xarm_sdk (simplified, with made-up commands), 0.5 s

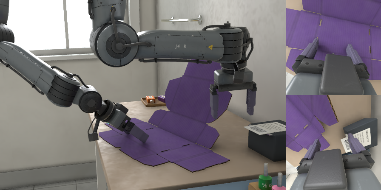R 431 -295 917, 13 8 -99, 80 -60 5, 94. L 296 -19 821, 74 -13 -66, -17 -99 0, 94. Base. Camera -390 -854 1182, 64 74 -21, 75 -66 -3
right.set_servo_cartesian([431.4, -294.8, 917.2, 177.0, -8.2, 53.8])
right.set_gripper_position(847)
left.set_servo_cartesian([295.7, -19.4, 821.0, 180.0, -48.6, -9.9])
left.set_gripper_position(850)
base.move(0.0, 0.0, 0.0)

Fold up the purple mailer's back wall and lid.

right.set_servo_cartesian([445.4, -238.2, 919.2, 180.2, -8.1, 79.5])
left.set_servo_cartesian([291.4, -16.1, 808.3, 180.2, -46.9, -10.2])
base.move(0.1, -0.1, 0.0)
